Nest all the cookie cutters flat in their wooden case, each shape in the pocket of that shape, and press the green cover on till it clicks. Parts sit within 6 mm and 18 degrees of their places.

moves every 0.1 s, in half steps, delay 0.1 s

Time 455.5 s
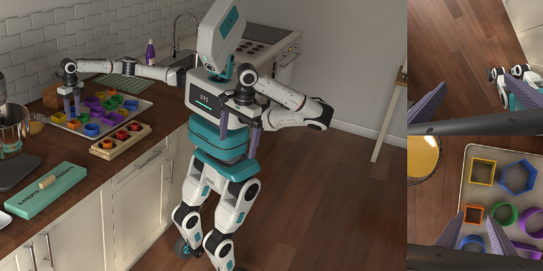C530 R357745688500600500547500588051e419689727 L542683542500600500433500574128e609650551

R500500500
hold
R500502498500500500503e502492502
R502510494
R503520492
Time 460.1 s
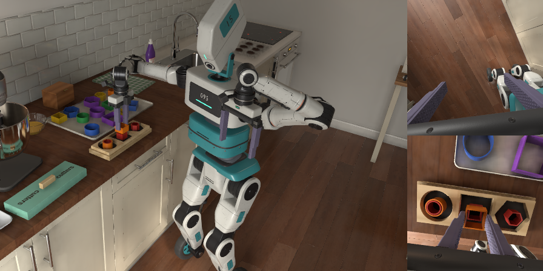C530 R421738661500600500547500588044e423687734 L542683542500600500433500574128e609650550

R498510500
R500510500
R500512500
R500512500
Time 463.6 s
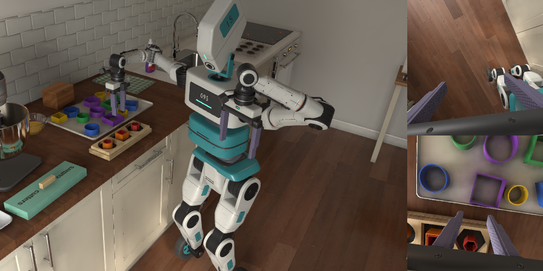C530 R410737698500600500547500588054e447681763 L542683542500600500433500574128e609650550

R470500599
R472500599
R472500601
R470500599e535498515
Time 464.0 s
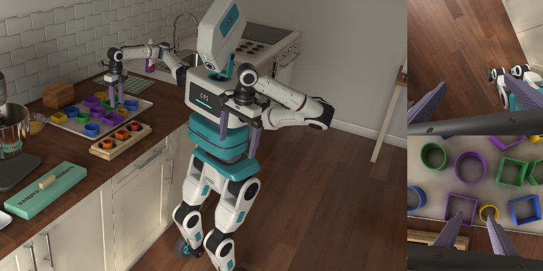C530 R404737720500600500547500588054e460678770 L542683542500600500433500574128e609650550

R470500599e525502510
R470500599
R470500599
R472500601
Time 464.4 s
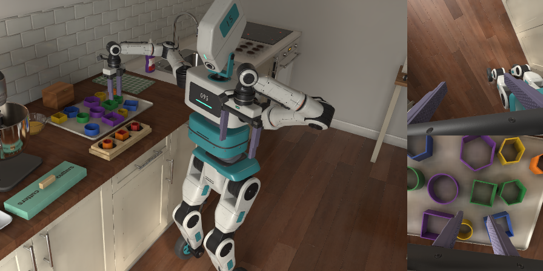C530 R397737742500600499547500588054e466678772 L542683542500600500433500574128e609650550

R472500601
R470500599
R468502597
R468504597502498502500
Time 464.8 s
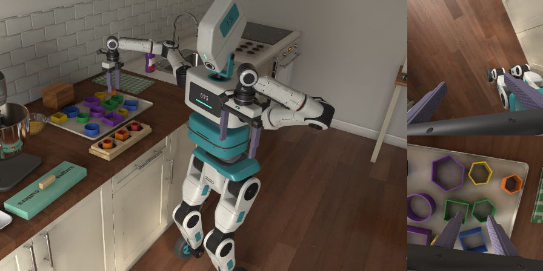C530 R391737764501600499547500588054e465677772 L542683542500600500433500574128e609650550

R470508597
R473516588
R477526568
R483532543
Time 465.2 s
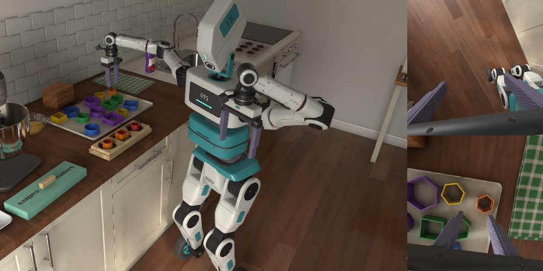C530 R385739785500600499546501589054e458678769 L542683542500600500433500574128e609650550

R492526521
R496516504
R498508498
hold
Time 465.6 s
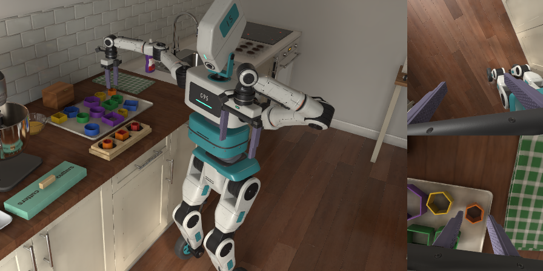C530 R383744791500600500546500589054e455679767 L542683542500600500433500574128e609650550

hold
hold
R500508500
R500518500500502500500
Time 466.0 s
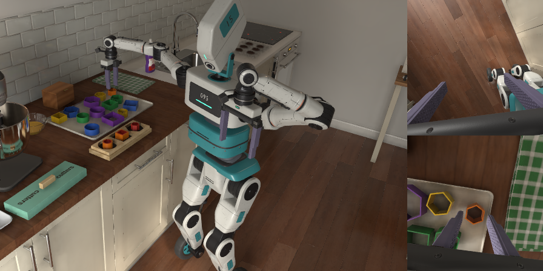C530 R383745791500600500546500589054e455679767 L542683542500600500433500574128e609650550

R500528500
R500532498
R498526498
R500514500
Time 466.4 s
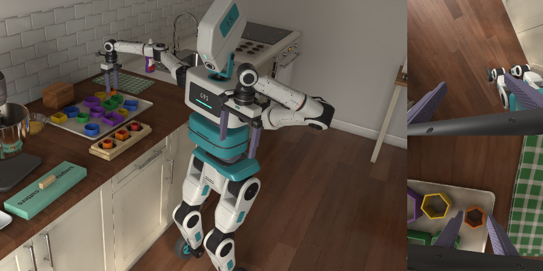C530 R383751790500600500547500588054e455680767 L542683542500600500433500574128e609650550

R500506500
hold
hold
R500500500500500500484
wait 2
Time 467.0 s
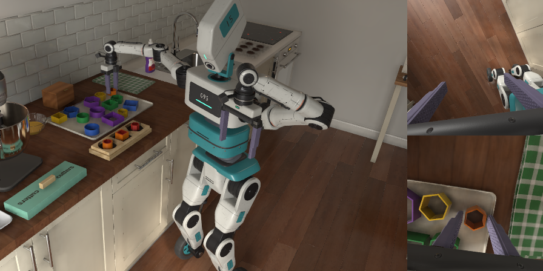C530 R383752790500600500547500588054e455680767 L542683542500600500433500574128e609650550

hold
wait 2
R500496500500500500491
R500486500
R500472500
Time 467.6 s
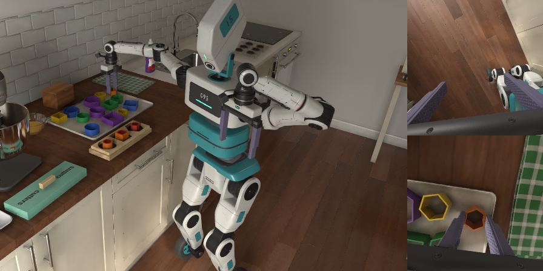C530 R383752790500600500547500588044e455680767 L542683542500600500433500574128e609650550

R502452498
R505436490500498500500e504494504
R517434465500494500500e521494512
R529442438500490500500
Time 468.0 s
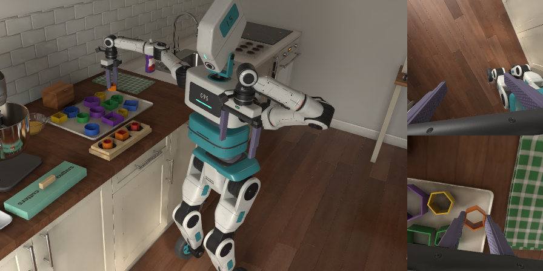C530 R384742789500600500546500589044e456679768 L542683542500600500433500574128e609650550

R538460419498488498500
R543480408498488498500
R545494404498486498500
R547500404498486498500
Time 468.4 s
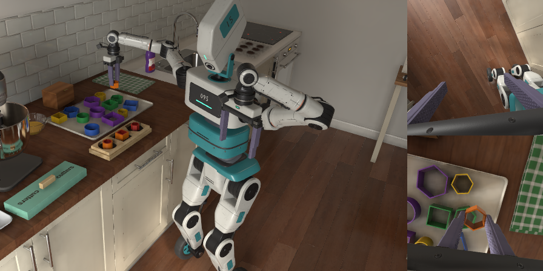C530 R391733774499600501539499592044e466677772 L542683542500600500433500574128e609650551

R547502404496486498500e529506510
R545502404496486498500e519508507
R544502402498486498500e510504503
R546502402498486498500e504506502
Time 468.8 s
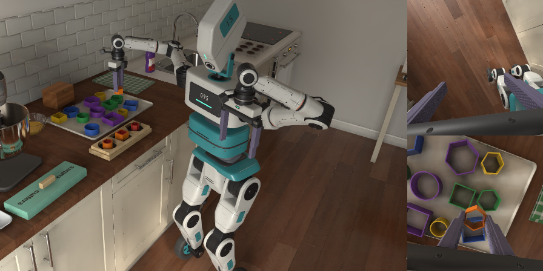C530 R401733753499600501529499596044e472677774 L542683542500600500433500574128e609649550

R547502404498484498500
R547502404498484498500
R546502402498484498500
R544500402498486498500
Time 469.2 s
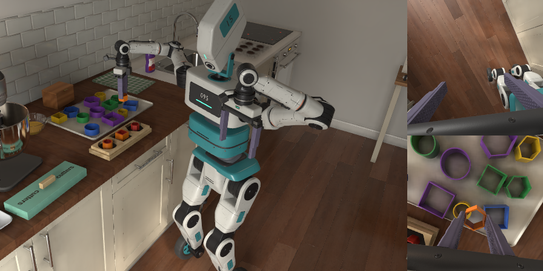C530 R410733733499600501518499598044e472677774 L542683542500600500433500574128e609649550

R544500402498486498500e459508487
R545502404498486498500e451514484
R547502404498486498500
R545500404498486498500
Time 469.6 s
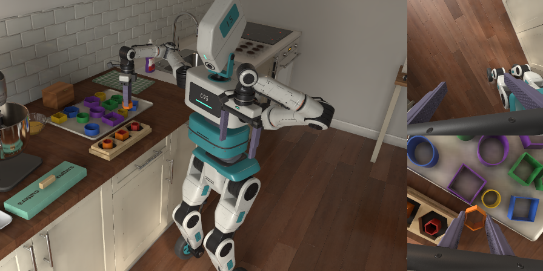C530 R420733712499600501508499600044e464679771 L542683542500600500433500574128e609650550

R545502406498488498500
R543506410498490498500
R534514427498492498500
R526520448498494498500
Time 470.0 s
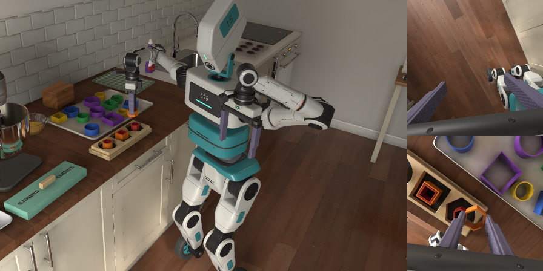C530 R429734691500600501499499600044e447680763 L542683542500600500433500574128e609650550

R514520471
R505516490
R502510498500500500500
hold
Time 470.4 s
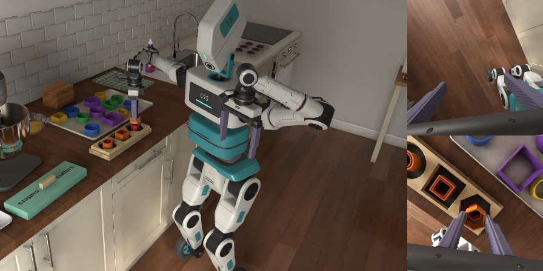C530 R433738684500600500496500600044e441682758 L542683542500600500433500574128e609650550

hold
hold
R498502500
R498506500
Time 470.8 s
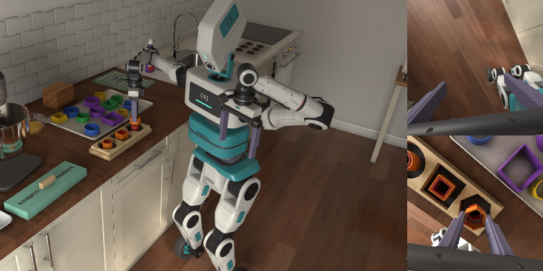C530 R433738684500600500496500600044e441682758 L542683542500600500433500574128e609650550

R500510500
R500512500
R500512500
R500512500
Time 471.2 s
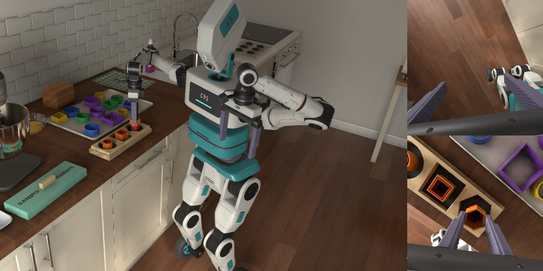C530 R433740684500600500496500600044e441682758 L542683542500600500433500574128e609650550

R500512500
R500510500
R500510500
R500510500
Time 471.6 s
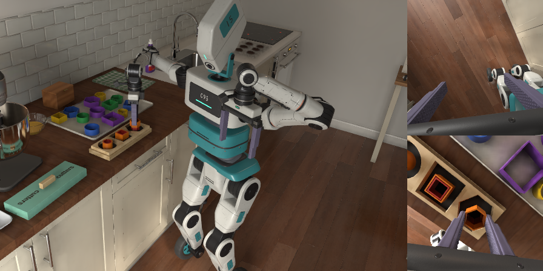C530 R433743684500600500496500600044e442682758 L542683542500600500433500574128e609650550

R500512500
R500512500
R500512500
R500510500
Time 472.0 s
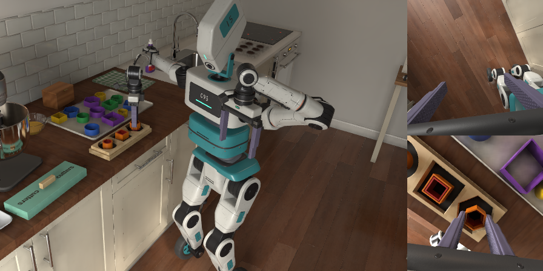C530 R433746684500600500496500600044e442682758 L542683542500600500433500574128e609650550

R500510500
R500510500
R500508502
hold
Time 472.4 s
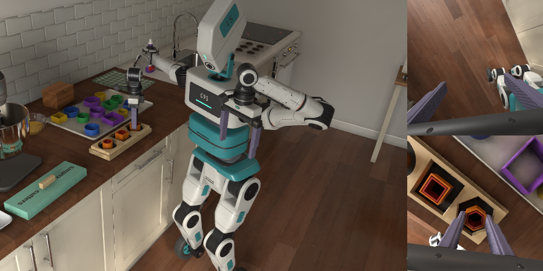C530 R433748684500600500496500600044e442682758 L542683542500600500433500574128e609650550

hold
hold
R500500500500500500519
hold
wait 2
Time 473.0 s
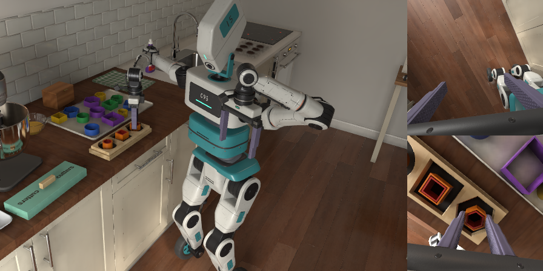C530 R433748684500600500496500600054e442682759 L542683542500600500433500574128e609650550

hold
hold
R500494500
R500480500
R491466507500498500500
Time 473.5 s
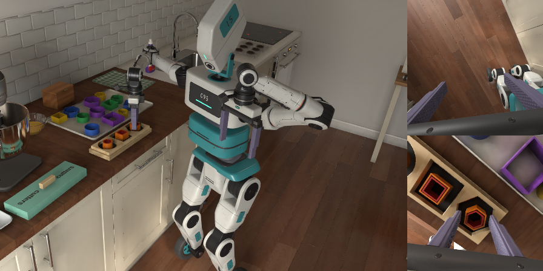C530 R433747684500600500496500600063e442682759 L542683542500600500433500574128e609650550

R474458522500494500500
R460460547500490500500
R454472574500486500500e559492541
R451484592500482500500
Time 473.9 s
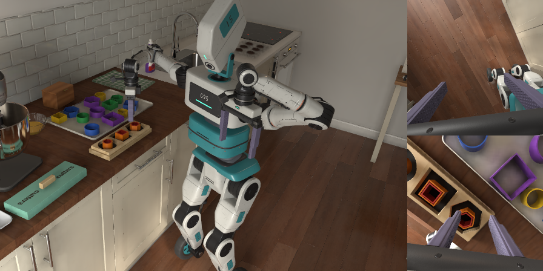C530 R427738692500600500490500600063e446680762 L542683542500600500433500574128e609650550

R450494600500480500500
R452502600502480500500
R454510598502480502500
R459518590502484502500e543498517
